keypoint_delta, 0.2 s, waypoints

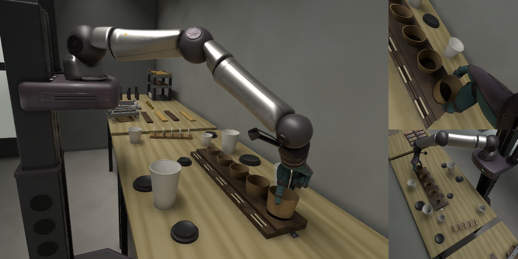R 281 360 585, -4 100 -5, 62 7 78, 75, tips 15 2 125, 24 92 125, 7 93 125, -10 42 57, -22 42 52. Base. Camera 448, 2 30 95, 100 -7 0

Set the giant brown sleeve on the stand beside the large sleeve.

R498502502512501509495499486t500506500i499497501m500497501r500499500l500500500 B500500500
